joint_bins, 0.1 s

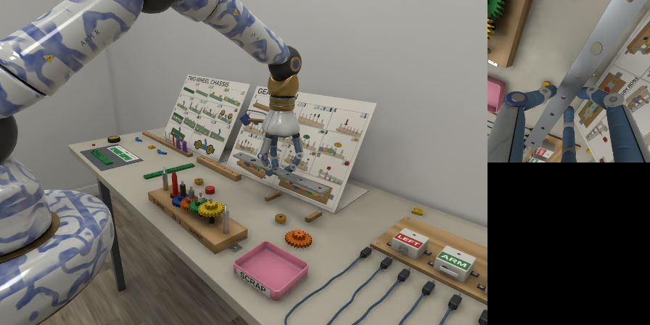R joints 9 47 3 74 -2 60 -6, 617 -76 115, -2 0 -100, 100 -1 -2, 34, tips 0 -29 147, 19 12 146, -20 12 146. Torso joints 536. Base. Camera 65 -557 415, 62 69 -37, 74 -67 1

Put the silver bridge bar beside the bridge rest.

129 140 128 115 128 129 126 33 128 128 128 128 128 128 128 128 128 128 128 128 128
